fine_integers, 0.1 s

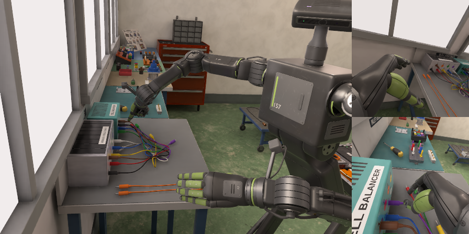R 481 -596 71, 36 -28 -89, -60 -80 0, 6, tips 15 32 124, 15 63 126, 7 43 72, -10 40 66, -21 39 59. L 526 161 191, -2 -85 -53, -96 17 -23, 96, tips 15 12 123, 21 -106 124, 4 -106 125, -13 -107 122, -28 -104 102. Base. Camera 872 684 602, -42 -83 -36, -90 42 6
48094,-59588,7092,27635,-9194,6689,642,1513,3165,12412,1518,6273,12560,671,4340,7178,-987,4003,6577,-2121,3906,5944,52599,16127,19090,13815,-18743,10211,9600,1505,1199,12309,2111,-10567,12423,400,-10620,12530,-1256,-10691,12154,-2816,-10436,10223,0,0,0

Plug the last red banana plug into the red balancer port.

47438,-60053,7122,26557,-11216,6394,601,1516,3104,12460,1492,6243,12526,571,4342,7377,-1000,3992,6558,-2082,3915,5918,52642,16069,19089,13814,-18748,10203,9600,1503,1195,12310,2112,-10563,12425,400,-10616,12531,-1257,-10692,12153,-2816,-10434,10224,-2,-1,-2
